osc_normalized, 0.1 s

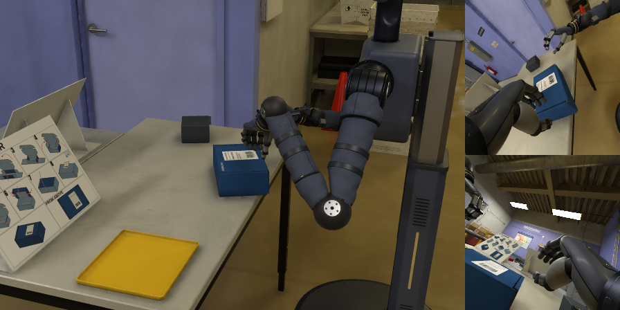R 443 -141 911, 65 64 -41, 35 23 91, 28, tips 15 25 124, 21 68 125, 4 68 126, -13 69 121, -28 71 110. L 365 172 935, 10 -14 -99, -56 81 -17, 32, tips 15 -24 125, 21 -70 125, 4 -71 125, -13 -71 122, -28 -73 109. Base. Camera -48 1661 1572, 30 -87 -39, -95 -32 1

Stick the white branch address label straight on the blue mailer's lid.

[-0.004, -0.054, 0.030, 0.000, 0.000, 0.000, 0.21, -0.003, -0.057, 0.006, 0.000, 0.056, 0.006, 0.000, 0.063, 0.000, 0.000, 0.057, 0.001, 0.001, 0.055, 0.000, 0.014, 0.062, 0.018, 0.000, 0.000, 0.000, 0.15, 0.001, 0.051, -0.001, 0.000, -0.054, 0.001, 0.000, -0.050, 0.000, 0.000, -0.047, 0.001, 0.000, -0.051, 0.001, 0.000, 0.000, 0.000]
